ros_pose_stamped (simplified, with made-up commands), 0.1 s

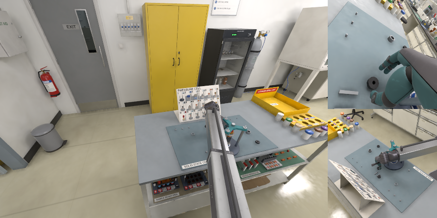R 829 -232 47, 0 0 -100, -11 -99 0, 52, tips 15 14 122, 23 81 123, 6 81 123, -9 31 78, -18 32 70. Base. Camera 43 175 757, 82 4 -57, 5 -100 0
pose: {position: {x: 0.8286, y: -0.2321, z: 0.0467}, orientation: {x: -0.998, y: 0.055, z: 0.002, w: 0.000}}
gripper: {position: 0.0516}
thumb: {thumb_x: 0.0152, thumb_y: 0.0143, thumb_z: 0.1221}
index: {index_x: 0.0234, index_y: 0.0808, index_z: 0.1229}
middle: {middle_x: 0.0061, middle_y: 0.0810, middle_z: 0.1230}
ring: {ring_x: -0.0086, ring_y: 0.0313, ring_z: 0.0783}
little: {little_x: -0.0183, little_y: 0.0321, little_z: 0.0702}
base: {forward: 0.0000, left: 0.0000, turn_left: 0.000}

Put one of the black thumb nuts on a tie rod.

pose: {position: {x: 0.8290, y: -0.2320, z: 0.0447}, orientation: {x: -0.998, y: 0.055, z: 0.002, w: 0.000}}
gripper: {position: 0.0508}
thumb: {thumb_x: 0.0152, thumb_y: 0.0162, thumb_z: 0.1221}
index: {index_x: 0.0234, index_y: 0.0789, index_z: 0.1229}
middle: {middle_x: 0.0061, middle_y: 0.0791, middle_z: 0.1230}
ring: {ring_x: -0.0091, ring_y: 0.0315, ring_z: 0.0775}
little: {little_x: -0.0175, little_y: 0.0329, little_z: 0.0710}
